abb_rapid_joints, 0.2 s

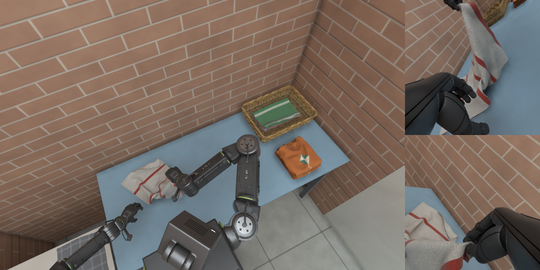R joints 97 42 -106 139 30 -74 93, 445 -51 257, 26 9 -96, 92 29 27, 0, tips 10 34 103, 18 44 106, 4 45 107, -10 39 102, -24 40 92. L joints 92 70 -129 126 34 -16 40, 410 180 117, 11 -14 -98, -63 76 -18, 44, tips 13 -11 105, 18 -67 105, 3 -68 105, -10 -68 102, -23 -70 91. Torso joints 778. Base. Camera -30 -69 1328, 49 -18 -85, -45 -89 -7
T_ROB_R: MoveAbsJ [96.7,41.7,-106.5,138.7,29.7,-74.1,93.2], vmax, fine, tool0;
T_ROB_R: g_MoveTo 0.0;
T_ROB_R: Set_thumb [10.2,34.2,103.2];
T_ROB_R: Set_index [18.3,44.1,106.0];
T_ROB_R: Set_middle [3.8,44.7,106.8];
T_ROB_R: Set_ring [-10.4,38.6,102.5];
T_ROB_R: Set_little [-23.5,39.9,92.2];
T_ROB_L: MoveAbsJ [92.3,70.0,-129.2,126.0,33.7,-16.1,40.0], vmax, fine, tool0;
T_ROB_L: g_MoveTo 44.2;
T_ROB_L: Set_thumb [12.8,-10.9,104.5];
T_ROB_L: Set_index [17.7,-67.5,105.1];
T_ROB_L: Set_middle [3.4,-67.9,105.1];
T_ROB_L: Set_ring [-10.4,-68.2,102.0];
T_ROB_L: Set_little [-23.2,-69.7,91.5];
Set_torso [777.9];
Set_base [0.0,0.0,0.0];

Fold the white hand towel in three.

T_ROB_R: Set_thumb [15.9,56.8,92.6];
T_ROB_R: Set_index [16.1,27.7,98.6];
T_ROB_R: Set_middle [4.2,34.2,101.6];
T_ROB_R: Set_ring [-10.4,39.3,102.4];
T_ROB_L: g_MoveTo 44.5;
T_ROB_L: Set_thumb [12.8,-10.7,104.5];
T_ROB_L: Set_index [17.7,-67.9,105.1];
T_ROB_L: Set_middle [3.4,-68.0,105.0];
T_ROB_L: Set_ring [-10.4,-68.4,102.0];
T_ROB_L: Set_little [-23.1,-69.9,91.4];
